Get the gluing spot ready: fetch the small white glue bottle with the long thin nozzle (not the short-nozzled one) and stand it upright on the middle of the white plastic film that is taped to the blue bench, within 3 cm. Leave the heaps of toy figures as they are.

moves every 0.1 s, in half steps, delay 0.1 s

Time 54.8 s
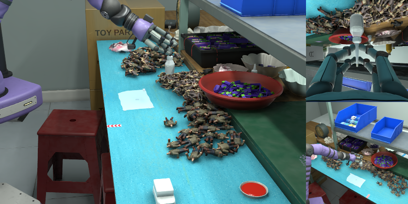C522 R514589601584550480523500597004t518490647i518511647m482506646r482494646e399505608

R423522478
R423528478
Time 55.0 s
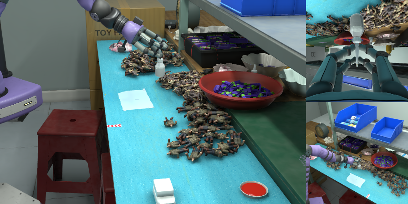C522 R503592598584550480523500597004t518490647i518511647m482506646r482494646e393501603

R425534478
R431540480
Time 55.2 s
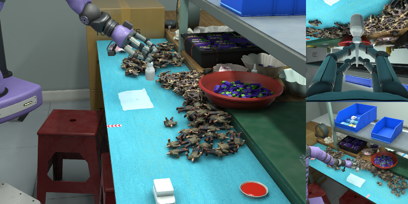C522 R497595596584550480523500597004t518490647i518511647m482506646r482494646e391500601

R444548483
R459554489
